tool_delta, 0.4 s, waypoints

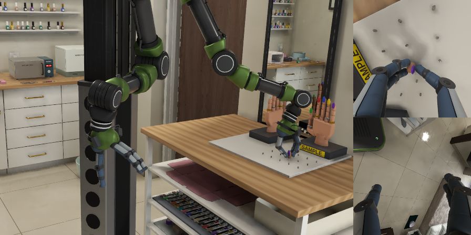R -140 495 1143, 46 87 -19, 80 -50 -33, 126, tips 0 -75 146, 12 74 147, -12 74 147. L 494 603 1685, 19 98 6, -94 20 -28, 11, tips 0 15 146, 12 -12 146, -12 -15 146. Base. Camera 637, 1 27 96, 100 -4 0

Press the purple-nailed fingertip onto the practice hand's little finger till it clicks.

R501499500500500499500 L491498469509506521489t500492497i500504498m500507498 B500500499
